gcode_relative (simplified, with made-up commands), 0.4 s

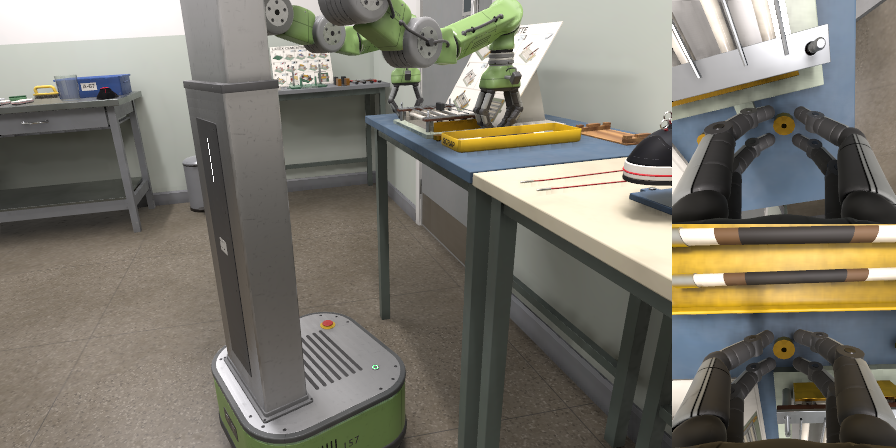R 524 -156 844, -1 0 -100, -93 36 1, 21, tips 18 -18 146, 18 19 146, -18 18 147, -18 -18 147. L 543 236 843, 0 1 -100, -81 59 1, 21, tips 18 18 146, 18 -18 146, -18 -18 146, -18 18 146. Base. Camera -446 -997 1055, 46 81 -35, 86 -51 -6

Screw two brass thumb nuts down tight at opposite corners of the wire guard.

T1 G91 G1 X-0.4 Y0.5 Z-6.9 A0.0 B0.0 C0.2 S8.5
T1 M100 (thumb) 0.0 7.7 0.0
T1 M100 (index) 0.0 -5.2 0.0
T1 M100 (middle) 0.0 -7.5 -0.9
T1 M100 (ring) 0.0 7.7 -0.9
T2 G91 G1 X0.2 Y-0.2 Z-6.5 A0.0 B0.0 C0.0 S8.6
T2 M100 (thumb) 0.0 -6.2 0.0
T2 M100 (index) 0.0 6.9 0.1
T2 M100 (middle) 0.0 5.2 0.0
T2 M100 (ring) 0.0 -5.7 0.1
